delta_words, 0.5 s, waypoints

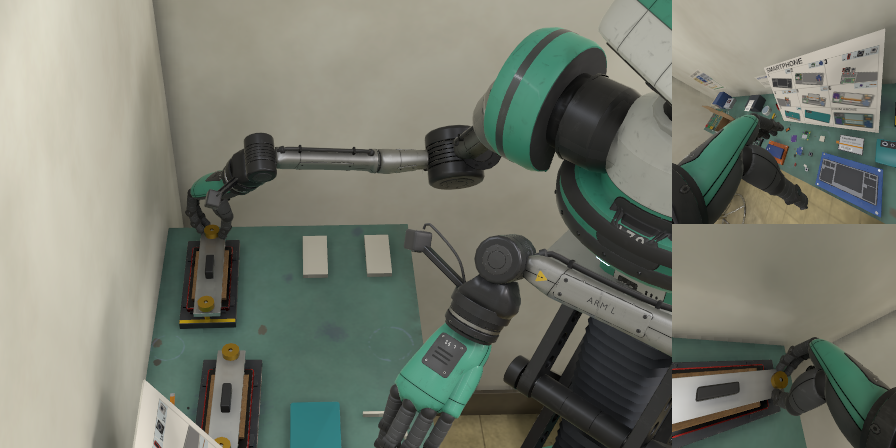R -213 1129 1240, -1 100 0, -84 0 55, 27, tips 14 26 124, 24 68 125, 6 68 125, -10 40 65, -22 39 58. L 97 869 632, 0 100 0, 68 0 73, 96, tips 15 12 123, 21 -106 124, 4 -106 125, -13 -107 122, -28 -104 102. Base. Camera 1183, 0 67 74, 100 -1 0

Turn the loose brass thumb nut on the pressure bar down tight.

R left 1 up 2 away 1 ccw 24 tipleft 1 close 21t501516497i499490498m500491497r500501500l500500499 L left 1 B500500500
